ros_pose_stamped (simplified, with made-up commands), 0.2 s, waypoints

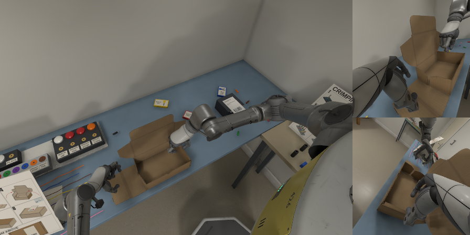R 511 -95 92, 3 -4 -100, 44 90 -2, 18, tips 16 25 122, 19 72 123, 7 48 73, -11 45 65. L 611 177 83, -18 -46 -87, -65 72 -25, 30, tips 14 -18 123, 16 -82 124, 6 -47 80, -11 -44 71. Base. Camera 224 261 927, 40 -46 -79, -74 -67 2
right_pose: {position: {x: 0.5105, y: -0.0950, z: 0.0918}, orientation: {x: 0.227, y: 0.974, z: -0.016, w: 0.019}}
right_gripper: {position: 0.0185}
right_thumb: {thumb_x: 0.0155, thumb_y: 0.0251, thumb_z: 0.1219}
right_index: {index_x: 0.0188, index_y: 0.0719, index_z: 0.1232}
right_middle: {middle_x: 0.0067, middle_y: 0.0477, middle_z: 0.0735}
right_ring: {ring_x: -0.0106, ring_y: 0.0447, ring_z: 0.0653}
left_pose: {position: {x: 0.6110, y: 0.1774, z: 0.0831}, orientation: {x: 0.321, y: -0.911, z: 0.194, w: 0.169}}
left_gripper: {position: 0.0304}
left_thumb: {thumb_x: 0.0143, thumb_y: -0.0183, thumb_z: 0.1233}
left_index: {index_x: 0.0163, index_y: -0.0825, index_z: 0.1241}
left_middle: {middle_x: 0.0065, middle_y: -0.0473, middle_z: 0.0800}
left_ring: {ring_x: -0.0108, ring_y: -0.0438, ring_z: 0.0709}
base: {forward: 0.0000, left: 0.0000, turn_left: 0.000}

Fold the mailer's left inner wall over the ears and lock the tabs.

right_pose: {position: {x: 0.5141, y: -0.0767, z: 0.0930}, orientation: {x: 0.298, y: 0.954, z: -0.027, w: 0.005}}
right_gripper: {position: 0.0174}
right_thumb: {thumb_x: 0.0155, thumb_y: 0.0271, thumb_z: 0.1219}
right_index: {index_x: 0.0175, index_y: 0.0725, index_z: 0.1236}
right_middle: {middle_x: 0.0067, middle_y: 0.0477, middle_z: 0.0795}
right_ring: {ring_x: -0.0106, ring_y: 0.0439, ring_z: 0.0700}
left_pose: {position: {x: 0.6169, y: 0.1913, z: 0.0880}, orientation: {x: 0.255, y: -0.946, z: 0.166, w: 0.114}}
left_gripper: {position: 0.0292}
left_thumb: {thumb_x: 0.0146, thumb_y: -0.0185, thumb_z: 0.1230}
left_index: {index_x: 0.0161, index_y: -0.0813, index_z: 0.1234}
left_middle: {middle_x: 0.0065, middle_y: -0.0473, middle_z: 0.0801}
left_ring: {ring_x: -0.0108, ring_y: -0.0438, ring_z: 0.0710}
base: {forward: 0.0002, left: 0.0000, turn_left: 0.000}
